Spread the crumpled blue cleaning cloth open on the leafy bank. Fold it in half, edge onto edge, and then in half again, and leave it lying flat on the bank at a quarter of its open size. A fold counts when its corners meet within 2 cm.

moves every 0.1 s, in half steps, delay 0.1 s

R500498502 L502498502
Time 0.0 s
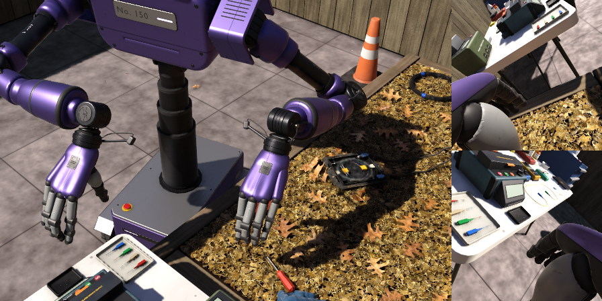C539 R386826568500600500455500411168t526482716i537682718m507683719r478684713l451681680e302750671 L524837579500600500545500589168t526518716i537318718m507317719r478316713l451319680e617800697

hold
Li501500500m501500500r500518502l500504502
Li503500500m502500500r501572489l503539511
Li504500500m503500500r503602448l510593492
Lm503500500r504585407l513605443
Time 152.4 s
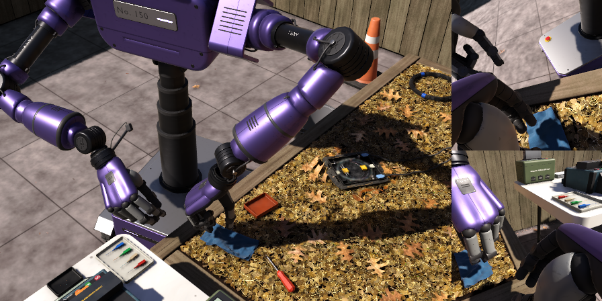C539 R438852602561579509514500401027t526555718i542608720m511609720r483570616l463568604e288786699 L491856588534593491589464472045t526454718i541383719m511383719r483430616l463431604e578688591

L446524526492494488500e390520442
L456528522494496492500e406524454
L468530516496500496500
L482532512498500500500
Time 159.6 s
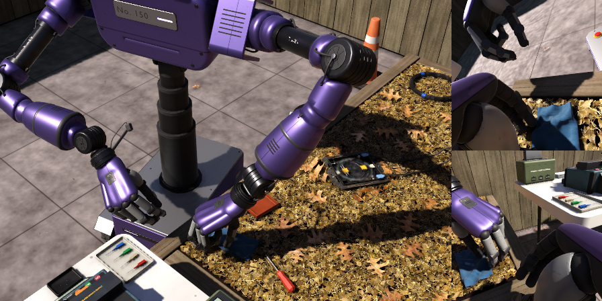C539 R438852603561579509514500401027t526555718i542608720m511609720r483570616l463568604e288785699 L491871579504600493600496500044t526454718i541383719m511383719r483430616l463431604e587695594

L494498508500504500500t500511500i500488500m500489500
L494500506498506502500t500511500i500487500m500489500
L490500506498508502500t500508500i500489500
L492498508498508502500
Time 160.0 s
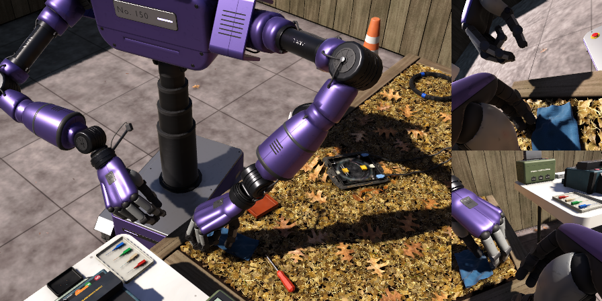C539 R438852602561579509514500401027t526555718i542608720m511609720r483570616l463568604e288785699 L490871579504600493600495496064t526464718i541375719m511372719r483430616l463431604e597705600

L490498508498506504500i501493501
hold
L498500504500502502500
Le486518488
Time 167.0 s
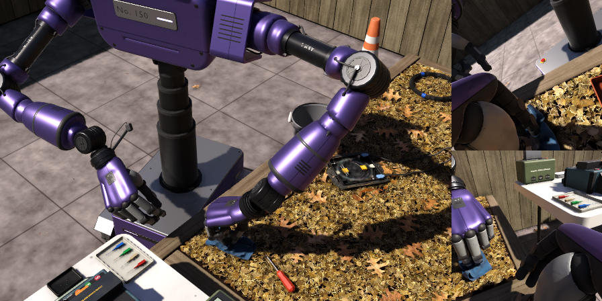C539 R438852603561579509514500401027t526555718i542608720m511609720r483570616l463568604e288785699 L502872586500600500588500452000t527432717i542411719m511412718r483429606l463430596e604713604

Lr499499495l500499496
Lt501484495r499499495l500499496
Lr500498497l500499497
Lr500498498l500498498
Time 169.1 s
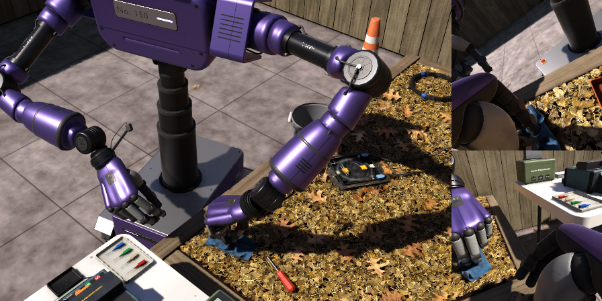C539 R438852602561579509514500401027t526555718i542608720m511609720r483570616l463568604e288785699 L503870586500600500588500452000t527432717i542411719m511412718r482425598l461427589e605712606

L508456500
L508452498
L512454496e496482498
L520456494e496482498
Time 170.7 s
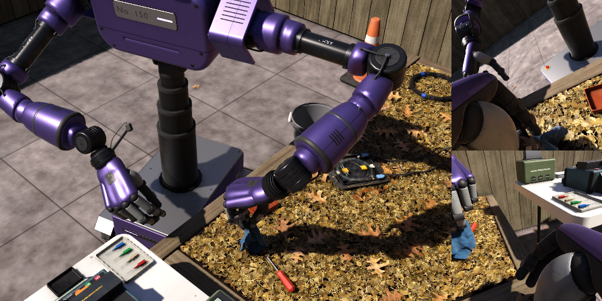C539 R438852602561579509514500401027t526555718i542608720m511609720r483570616l463568604e288785699 L518842578499600500588501452000t527432717i542411719m511412718r482425598l461427589e627724632

L506494506
hold
hold
hold
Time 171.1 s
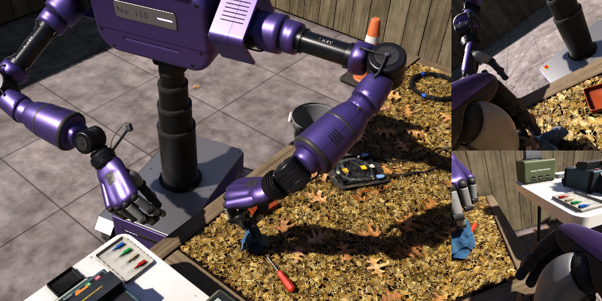C539 R438852603561579509514500401027t526555718i542608720m511609720r483570616l463568604e288785699 L518842578500600500588500452000t527432717i542411719m511412718r482425598l461427589e626722631

L504496506
hold
hold
hold
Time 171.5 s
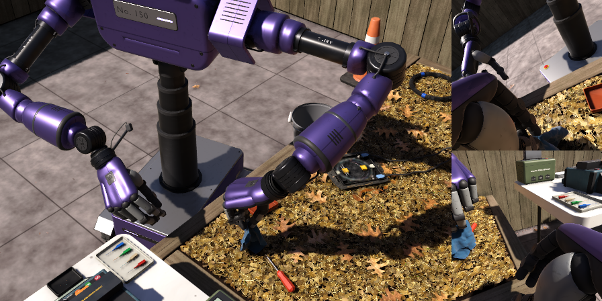C539 R438852602561579509514500401027t526555718i542608720m511609720r483570616l463568604e288785699 L518843578500600500588500452000t527432717i542411719m511412718r482425598l461427589e626722631

hold
R504496502 L506490508500502500500
R506490500500500498500 L504486508
R510480496500498496500 L502478508500504500500
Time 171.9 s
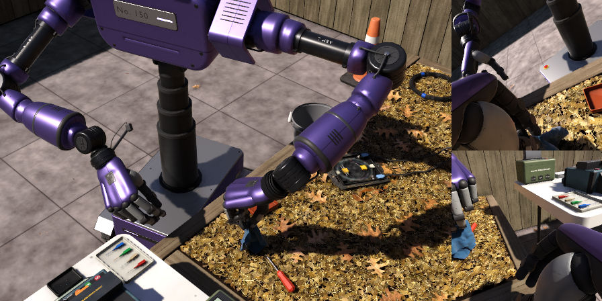C539 R438852602561579509514500401027t526555718i542608720m511609720r483570616l463568604e288785699 L518842578500600500587500451000t527432717i542411719m511412718r482425598l461427589e626722631

R512472494500498494500 L502472508500506500500
R516462490502498494500 L500464508500508500500
R522456490502496492500 L498458510502508500500
R526448486500496490500 L496450510502510500500
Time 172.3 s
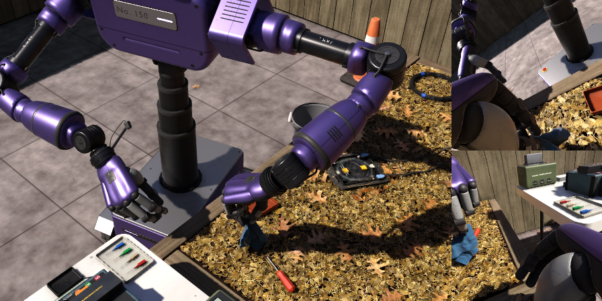C539 R441845600565575511516500401027t526555718i542608720m511609720r483570616l463568604e288781695 L517837578499600500585500447000t527432717i542411719m511412718r482425598l461427589e626722631

R524446482502496488500 L496448510500512498500
R526446482502496488500 L494446512500514498500
R528448480502496488500 L492446512502514498500
R534452480502496486500 L490446514502516500500
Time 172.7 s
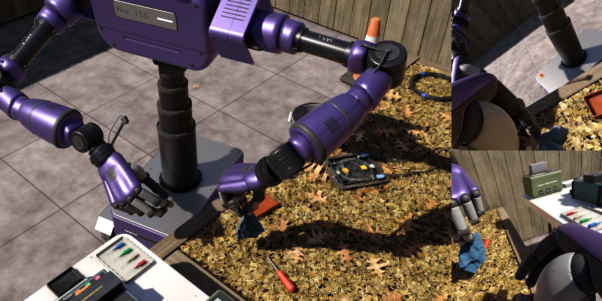C539 R447835597570570514519500402027t526555718i542608720m511609720r483570616l463568604e289777691 L515828579500600499580500440000t527432717i542411719m511412718r482425598l461427589e626720630

R536454476502494484500 L490446514502520500500
R538458474504494482500 L488446514502520500500
R540458470504496480500 L486446514502522498500
R540464470504496482500 L484446516502524498500
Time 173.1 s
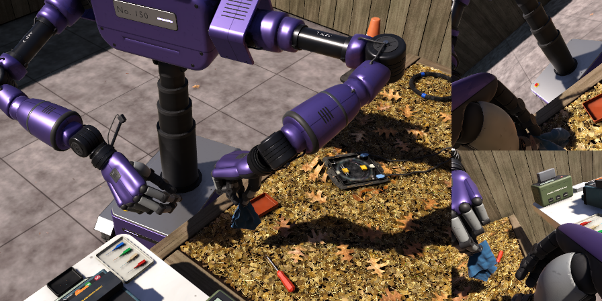C539 R456824591578559521526501403027t526555718i542608720m511609720r483570616l463568604e295769682 L511815581499600499570500429000t527432717i542411719m511412718r482425598l461427589e621708624

R542464470502496482500 L482444516502526498500
R544464470504498482500 L482444516502524500500
R544468472504498480500 L484446516504524500500
R542468474504498482500 L486450514504522500500
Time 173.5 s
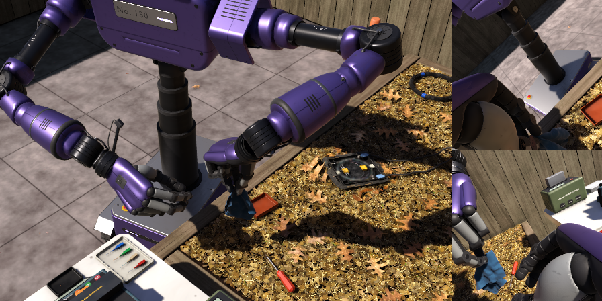C539 R464816585583549527531501405027t526555718i542608720m511609720r483570616l463568604e303774680 L507805584499600499557499418000t527432717i542411719m511412718r482425598l461427589e616699620

R538472478504498484500 L484456512502520500500
R532476480504500486500 L488462512502516498500
R526484486502502488500 L492470510502514498500
R516486490500502492500 L496480506502510500500
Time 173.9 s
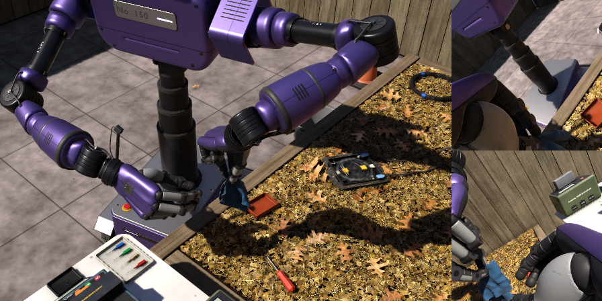C539 R473809580587537533535501406027t526555718i542608720m511609720r483570616l463568604e318785679 L503795587500600500543500409000t527432717i542411719m511412718r482425598l461427589e608688614

R510492496500502496500 L498486504
R506494500
L502496504500500500500
hold
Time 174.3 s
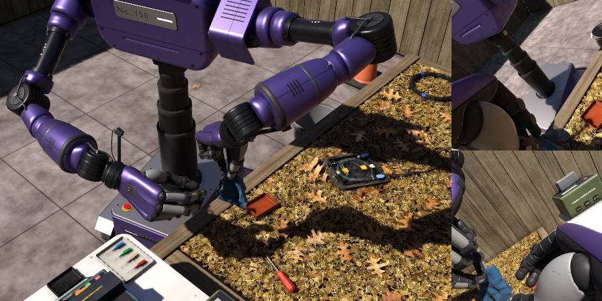C539 R475808578588534533535500406027t526555718i542608720m511609720r483570616l463568604e320787679 L502793587500600500539500408000t527432717i542411719m511412718r482425598l461427589e608687614

hold
L504498502
hold
hold
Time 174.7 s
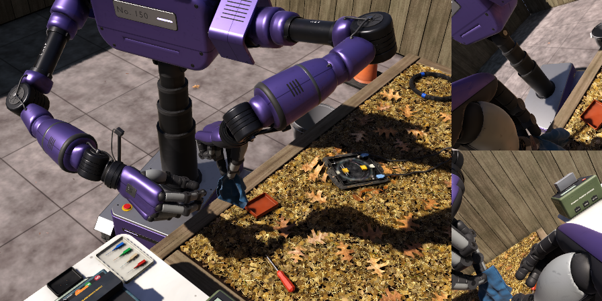C539 R475808578588534532534500406027t526555718i542608720m511609720r483570616l463568604e320787679 L502793587500600500539500408000t527432717i542411719m511412718r482425598l461427589e607687614

hold
hold
hold
hold
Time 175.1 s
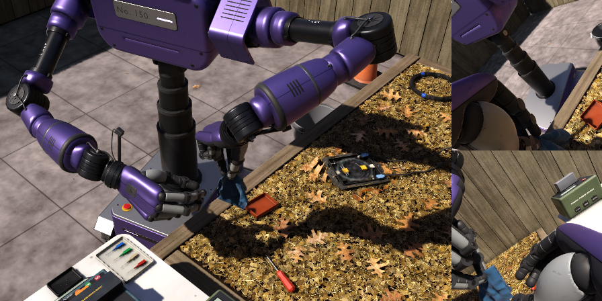C539 R475808578588534532534500406027t526555718i542608720m511609720r483570616l463568604e320787679 L502793587500600500539500408000t527432717i542411719m511412718r482425598l461427589e608688614

hold
hold
hold
hold
R502496502500500498500 L502496504500502502500
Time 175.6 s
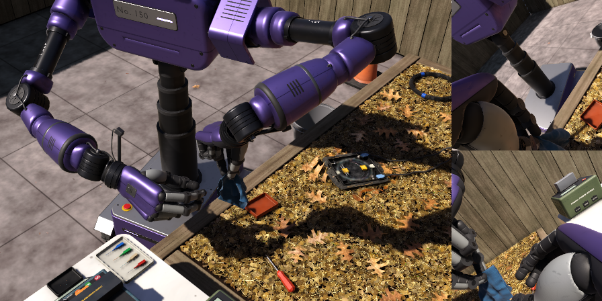C539 R475808578588534532534500406027t526555718i542608720m511609720r483570616l463568604e320787679 L502793587500600500539500408000t527432717i542411719m511412718r482425598l461427589e608688614

R500496502502500498500 L502496504498506504500
R500496502502500496500 L504494504498510506500
R498492498502498494500 L506492504496514508500
R498492498504498492500 L506490506496518512500
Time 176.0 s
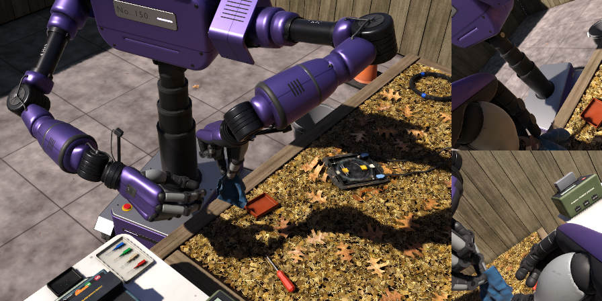C539 R475807578589532533535500406027t526555718i542608720m511609720r483570616l463568604e320788679 L502792587497600499535500406000t527432717i542411719m511412718r482425598l461427589e608689615

R498490498504498490500 L506490506496522514500
R500490500504498488500 L506488506496524516500
R500490498504498486500 L506488506496524516500
R500490498504498488500 L506488506498524516500
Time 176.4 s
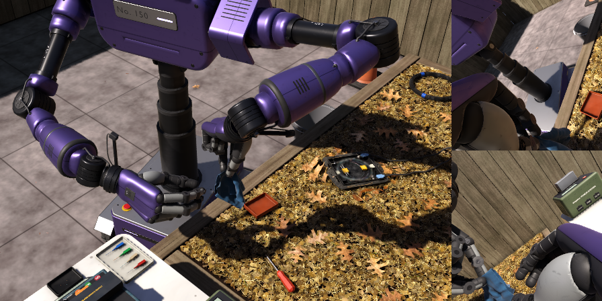C539 R474805578590525536537500407027t526555718i542608720m511609720r483570616l463568604e324793681 L502790588485599497520500402000t527432717i542411719m511412718r482425598l461427589e612693617

R500492500506498488500 L506488504500524516500
R500488498506500488500 L506490502502524516500
R500492498506500490500e546530510 L506492504502522514500
R502490498504498490500e554534512 L506492502500520510500
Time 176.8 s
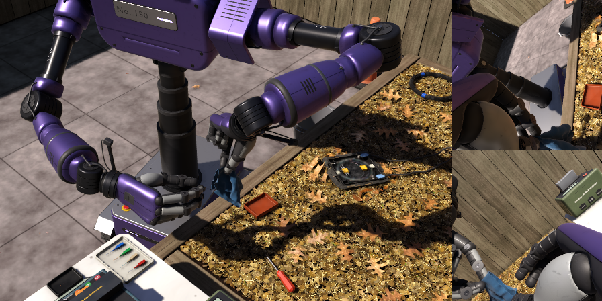C539 R474803577591515538538500408027t526555718i542608720m511609720r483570616l463568604e331799684 L502788588469595500499500400000t527432717i542411719m511412718r482425598l461427589e616699619

R500494502502498492500e550528510 L504492502500516508500
R500496502502500494500 L502494502502510506500
R500496502e530510502 L502496504502506502500
Re524506498
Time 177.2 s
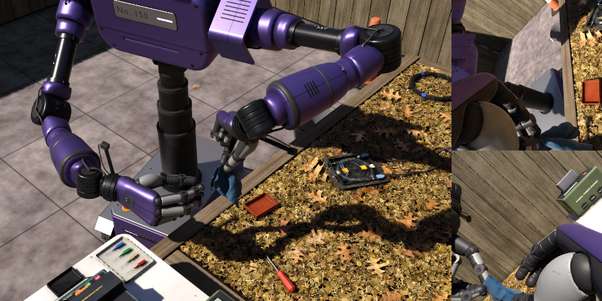C539 R474801577592509539539500408027t526555718i542608720m511609720r483570616l463568604e336803686 L502787588462593504489500401000t527432717i542411719m511412718r482425598l461427589e615699619

R500498502
R500498502500500500500
hold
hold
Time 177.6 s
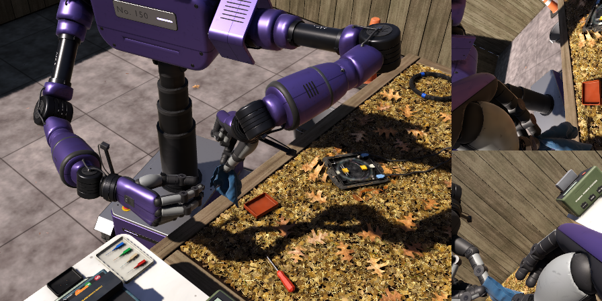C539 R474801577592509539539500408027t526555718i542608720m511609720r483570616l463568604e337804687 L502787589463593505488500401000t527432717i542411719m511412718r482425598l461427589e615698618

hold
hold
hold
hold
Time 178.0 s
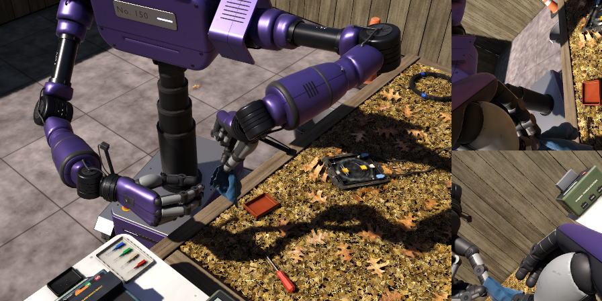C539 R474801577592509539539500408027t526555718i542608720m511609720r483570616l463568604e337804687 L502787589463593505488500401000t527432717i542411719m511412718r482425598l461427589e615698618

hold
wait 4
R502498502
R508500500
R514502498e534502492
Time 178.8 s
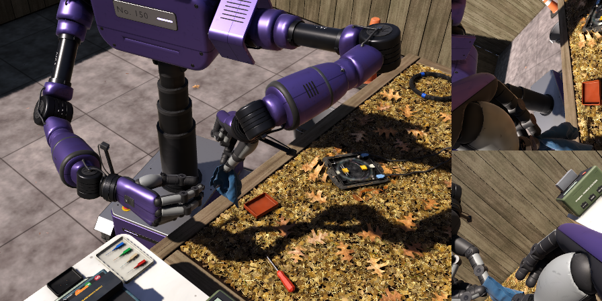C539 R474801577592509539539500408027t526555718i542608720m511609720r483570616l463568604e338804686 L502787589463593505488500401000t527432717i542411719m511412718r482425598l461427589e615698618

R526506496e554508494
R536510496e570512496
R542512496e580512500
R540512498e582512502
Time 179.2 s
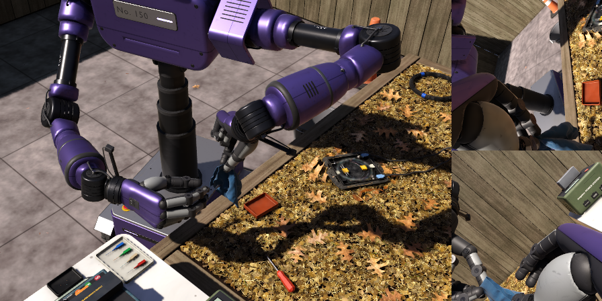C539 R479803575591509539540500408027t526555718i542608720m511609720r483570616l463568604e346806687 L502787589463593505488500401000t527432717i542411719m511412718r482425598l461427589e615698618

R534508500e566508502
R528504504e542502500
R522502508e520498496
R518498510e506494494
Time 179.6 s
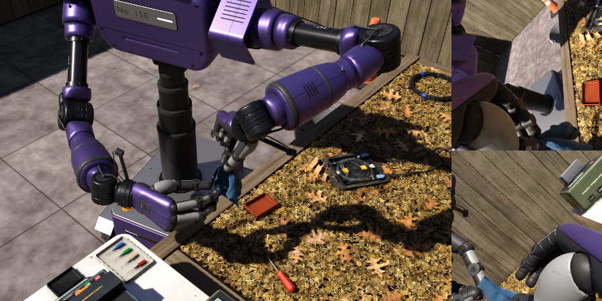C539 R486805575591509540540500408027t526555718i542608720m511609720r483570616l463568604e358809688 L502787589463593505488500401000t527432717i542411719m511412718r482425598l461427589e615698618

R516498512e500492492
R514496512e498490490
R514494512e496488488
R512492512e496488488
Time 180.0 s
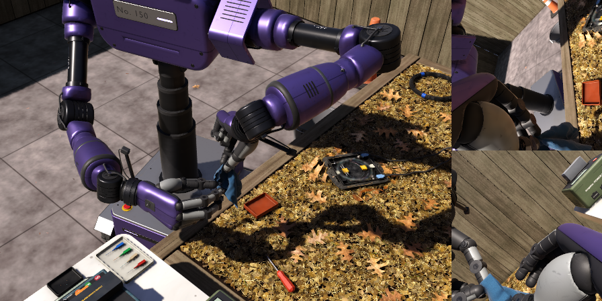C539 R490805577592509539539500408027t526555718i542608720m511609720r483570616l463568604e357809688 L502787589463593505488500401000t527432717i542411719m511412718r482425598l461427589e615698618

R512492512e496488488
R512494510e496488488
R508496508e498488486
R504496506e500488488
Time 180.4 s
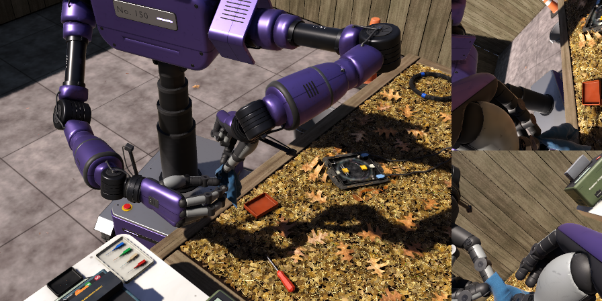C539 R493804579592509539539500408027t526555718i542608720m511609720r483570616l463568604e354808687 L502787589463593505488500401000t527432717i542411719m511412718r482425598l461427589e615698618

R502496504e504488490
Re508492492
hold
hold
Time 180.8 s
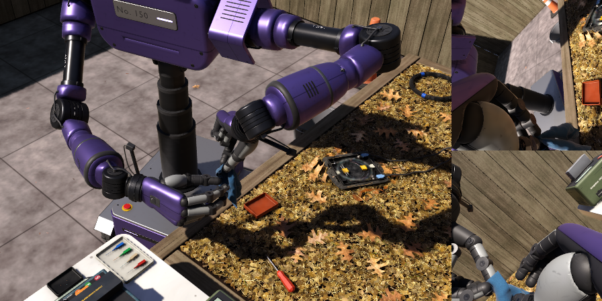C539 R494804579592509539539500408027t526555718i542608720m511609720r483570616l463568604e352807686 L502787589463593505488500401000t527432717i542411719m511412718r482425598l461427589e615698618

hold
hold
R500498502
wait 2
R500496502
hold
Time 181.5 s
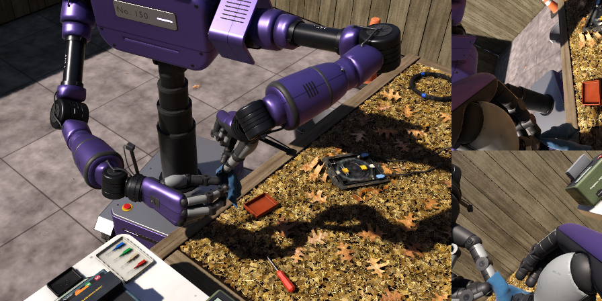C539 R493804579592509539539500408027t526555718i542608720m511609720r483570616l463568604e352807686 L502787589463593505488500401000t527432717i542411719m511412718r482425598l461427589e615698618

hold
hold
R498498500e504490490
R494500496500500502500e496484484
R488500490498502504500e490478480
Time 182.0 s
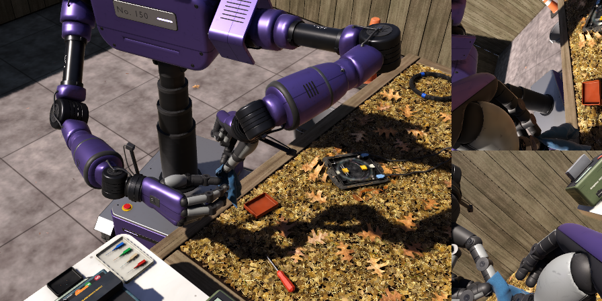C539 R493804579592509539539500408027t526555718i542608720m511609720r483570616l463568604e351806685 L502787589463593505488500401000t527432717i542411719m511412718r482425598l461427589e615699618

R484498488498502506500e488474480
R480498488496502506500e488474480
R478500488498502506500e490478482
R476500486e498490490
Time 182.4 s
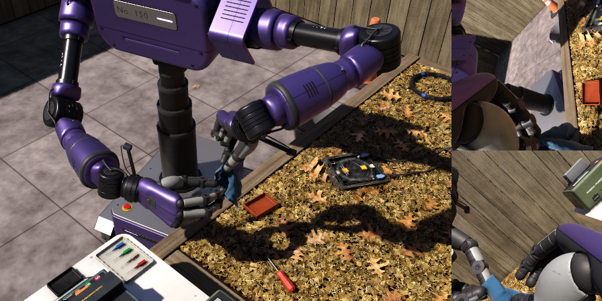C539 R490804576592512538538500408027t526555718i542608720m511609720r483570616l463568604e347802683 L502786589463593505488500401000t527432717i542411719m511412718r482425598l461427589e615698618

R478498490e510496494
R484498494e514500496
R488496498498500500500e516500498
hold
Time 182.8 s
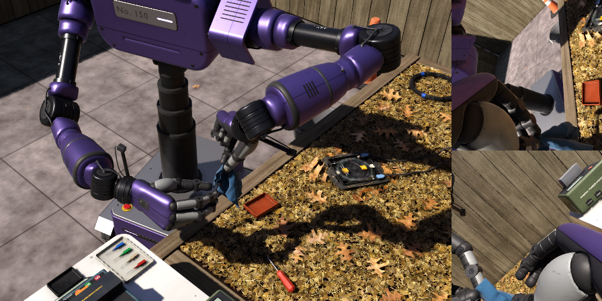C539 R485804573592513537537500407027t526555718i542608720m511609720r483570616l463568604e345802682 L502787589463593505488500401000t527432717i542411719m511412718r482425598l461427589e615698618

hold
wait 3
R500498502
hold
hold
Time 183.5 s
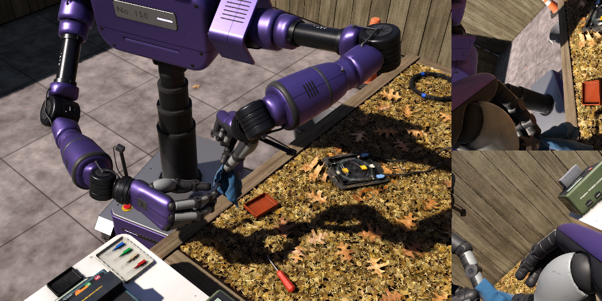C539 R485805573592514537538500407027t526555718i542608720m511609720r483570616l463568604e345802683 L502787589463593505488500401000t527432717i542411719m511412718r482425598l461427589e615698618

R498496502t500497500i500504500m500503500 L502496502500498500500
R496496504 L502494502500494500500
R492496504500502498500t500497500e496496496 L502492500500488498500
R490496506502504498500e488496498 L502490500500484498500
R484494508502504498500e484500502 L502488500500478496500
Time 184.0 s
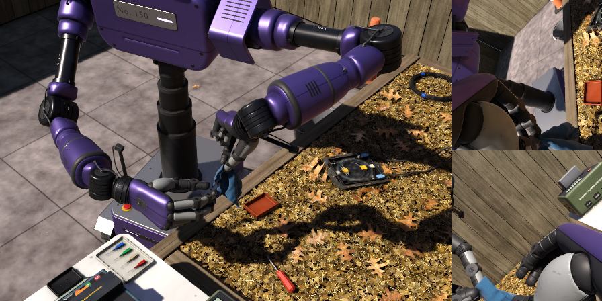C539 R483804573592513536536500407034t526552718i542612720m511612720r483570616l463568604e342802683 L502785588464593502496500400000t527432717i542411719m511412718r482425598l461427589e617700620

R480492510502504496500e484502506 L504484498500472496500
R478492512502504494500e482504508 L502482498500468496500
R476494510502504494500e484508512 L502480496500466496500
R476494512502504494500e494516516 L502480494502466496500
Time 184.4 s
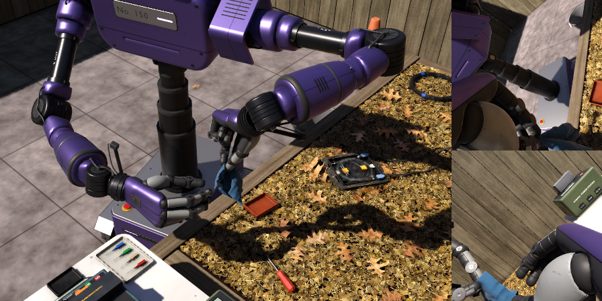C539 R479803575594509533533500406034t526552718i542612720m511612720r483570616l463568604e336803685 L503783586468595495516500401000t527432717i542411719m511412718r482425598l461427589e620705624

R476492512502504494500e502524522 L502480496502466496500
R478492512502504494500 L502480496502464496500
R478494512502504494500 L502480496502464496500
R476492510502504492500 L502480494502466496500
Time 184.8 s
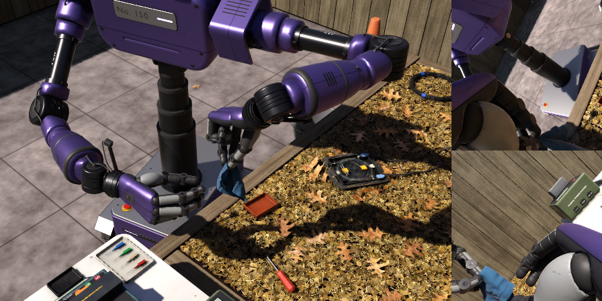C539 R474801577596505528528500404034t526552718i542612720m511612720r483570616l463568604e331808692 L503779584476596488546500411000t527432717i542411719m511412718r482425598l461427589e626715630

R478492510502504492500 L500482494504466496500
R478492510502504494500 L500480496504466496500
R482492510502504494500 L500480496502466498500
R484494508500504494500 L500480496502464498500
